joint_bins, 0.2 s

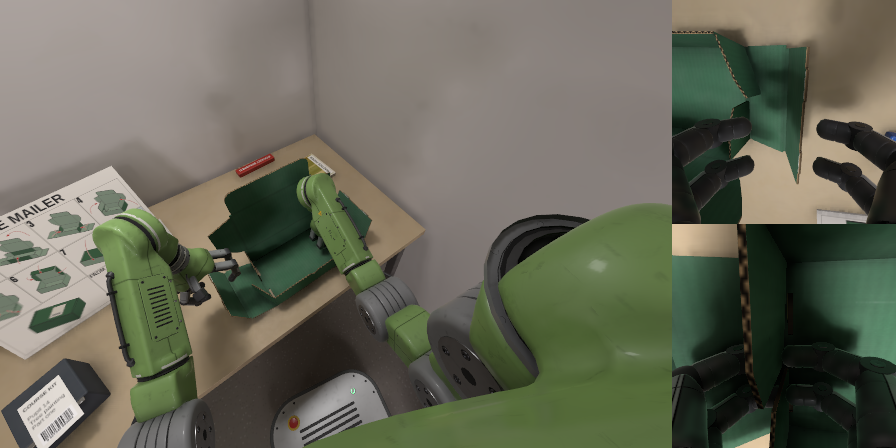R joints -4 -6 54 56 125 127 33, 527 -206 8, 5 -16 -99, -23 96 -17, 0, tips 18 -10 127, 18 6 125, -18 8 127, -18 -8 125. L joints -4 -28 82 67 126 155 47, 451 123 123, 5 -20 -98, -23 95 -20, 50, tips 18 33 132, 18 -33 132, -18 -33 132, -18 33 132. Torso joints 684. Base. Camera 98 -29 721, 54 -24 -81, -41 -91 0

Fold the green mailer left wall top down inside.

128 128 128 128 128 128 128 0 128 128 128 128 128 128 128 128 128 128 128 128 128 128 128 128 128 128 128 102 128 128 128 128 128 128 128 128 128 128 128 128 128 128 128 128
